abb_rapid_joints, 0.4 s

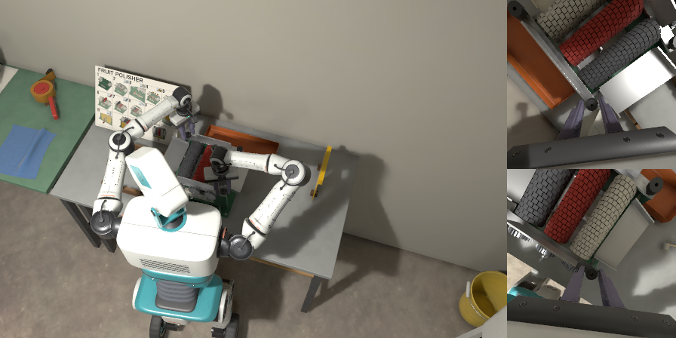R joints 130 32 -115 123 -62 73 61, 339 -115 153, 0 -1 -100, 31 -95 1, 34. L joints 100 8 -93 49 -82 96 -87, 595 90 152, 0 1 -100, -80 61 0, 36. Torso joints 351. Base. Camera -559 -346 1832, 52 6 -85, 15 -99 2
T_ROB_R: MoveAbsJ [130.1,32.5,-114.9,122.9,-62.1,72.8,60.7], vmax, fine, tool0;
T_ROB_R: g_MoveTo 34.1;
T_ROB_L: MoveAbsJ [100.1,8.4,-92.6,48.9,-82.3,95.9,-86.7], vmax, fine, tool0;
T_ROB_L: g_MoveTo 35.8;
Set_torso [350.5];
Set_base [0.0,0.0,0.0];

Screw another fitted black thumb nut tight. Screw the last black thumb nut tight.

T_ROB_R: MoveAbsJ [124.2,34.2,-108.9,122.9,-65.7,77.4,15.2], vmax, fine, tool0;
T_ROB_L: MoveAbsJ [100.9,8.5,-94.8,48.8,-80.0,94.8,-37.9], vmax, fine, tool0;
Set_torso [352.0];
Set_base [-0.1,0.0,0.0];
